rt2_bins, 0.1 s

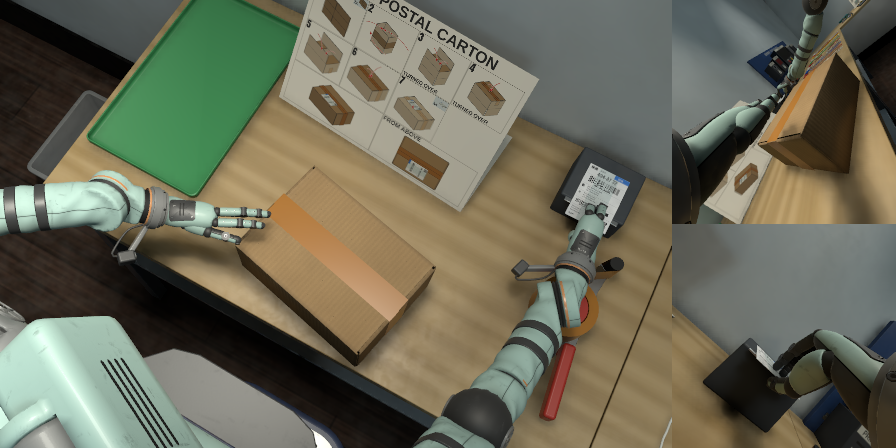R 714 -343 80, 71 -1 -70, 70 -1 71, 9, tips 13 26 104, 18 48 105, 4 48 106. L 361 176 122, 22 -34 -91, -49 77 -41, 24, tips 47 -87 63, 23 -120 81, 4 -129 86. Base. Camera 93 -176 1245, 31 17 -94, 50 -87 1

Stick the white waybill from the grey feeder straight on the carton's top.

0 128 128 128 128 128 128 228 128 128 128 128 127 128 128 128 128 128 128 128 128 128 128 178 128 128 128 128 128 128 128 128 128 128 128 128
